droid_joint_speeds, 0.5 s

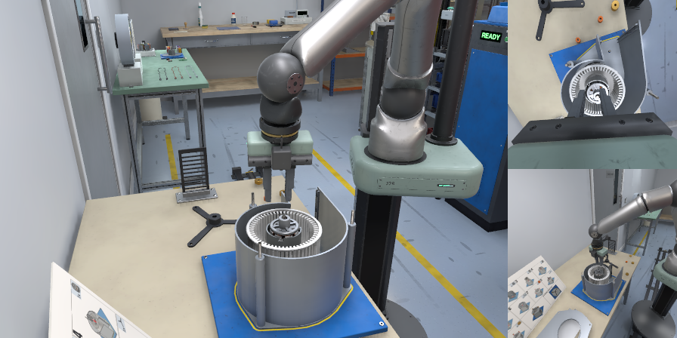R joints 5 32 -38 98 17 60 -58, 458 -291 219, -9 -2 -100, -17 98 -1, 26. Torso joints 569. Base. Camera 1136 -239 586, -90 -13 -42, -13 99 -2

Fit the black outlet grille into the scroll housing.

[0.27, -0.08, -0.27, 0.22, 0.13, -0.11, 0.14, 0.76, 0.001, 0.000, 0.000, 0.000]
